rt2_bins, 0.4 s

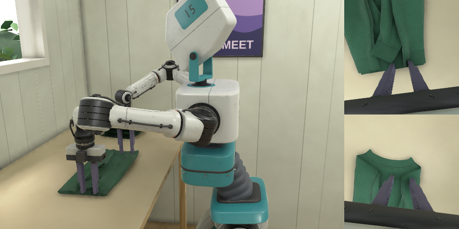R 444 -221 826, 0 0 -100, -100 -1 0, 42. L 455 172 823, 0 1 -100, -100 -1 0, 36. Base. Camera -57 1191 1379, 19 -95 -25, -98 -19 -2

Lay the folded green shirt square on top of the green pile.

0 139 127 131 128 127 128 179 138 129 132 128 129 128 188 128 128 128
